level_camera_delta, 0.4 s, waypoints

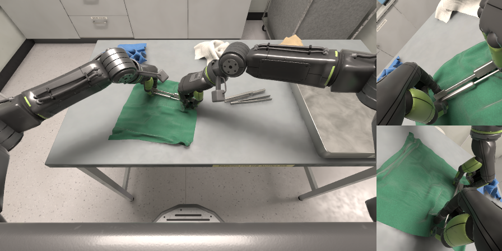R 7 484 381, -1 100 1, -97 -1 26, 0, tips 15 38 124, 16 57 126, 6 44 74, -10 40 66, -21 39 59. L -125 488 446, 0 100 0, -25 0 -97, 0, tips 15 -36 123, 16 -58 125, 7 -45 64, -10 -42 57, -22 -41 52. Base. Head 0 58. Camera 1327, 0 85 53, 100 0 0

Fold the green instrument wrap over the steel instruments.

R499509500500500500500i500500499m500500501r500500500l500500500 L500499499500500500499t500496499i501505498m500500500r501501500l500500500 B500500500
